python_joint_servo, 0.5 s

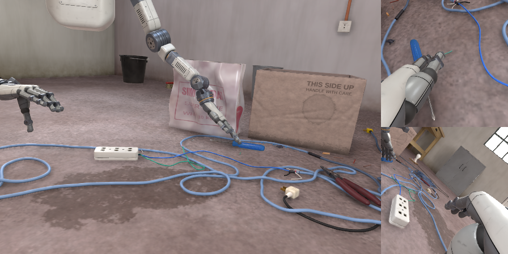R joints 40 31 -98 50 22 46 25, 422 -61 121, 29 53 -80, 28 75 60, 96, tips 15 -12 123, 21 106 124, 4 106 125, -13 107 122, -28 104 102. L joints 1 23 27 45 33 -27 18, 332 479 24, 18 -27 -94, -49 -86 16, 30, tips 55 -104 74, 27 -143 97, 5 -154 101, -18 -146 96, -40 -123 85. Torso joints 14. Camera 1246 157 329, -93 25 -26, 24 97 7
right.servo_j([0.691, 0.549, -1.714, 0.869, 0.381, 0.799, 0.433])
right.gripper.move(0.096)
right.move_thumb(0.015, -0.012, 0.123)
right.move_index(0.021, 0.106, 0.124)
right.move_middle(0.004, 0.106, 0.125)
right.move_ring(-0.013, 0.107, 0.122)
right.move_little(-0.028, 0.104, 0.102)
left.servo_j([0.013, 0.410, 0.467, 0.780, 0.582, -0.478, 0.316])
left.gripper.move(0.030)
left.move_thumb(0.055, -0.104, 0.074)
left.move_index(0.027, -0.143, 0.097)
left.move_middle(0.005, -0.154, 0.101)
left.move_ring(-0.018, -0.146, 0.096)
left.move_little(-0.040, -0.123, 0.085)
torso.move(0.014)

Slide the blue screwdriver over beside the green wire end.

right.servo_j([0.691, 0.550, -1.714, 0.870, 0.381, 0.798, 0.433])
left.servo_j([-0.057, 0.322, 0.487, 0.968, 0.471, -0.587, 0.443])
left.gripper.move(0.029)
left.move_thumb(0.056, -0.104, 0.074)
left.move_index(0.026, -0.144, 0.096)
left.move_middle(0.002, -0.152, 0.102)
left.move_ring(-0.016, -0.142, 0.100)
left.move_little(-0.039, -0.123, 0.085)
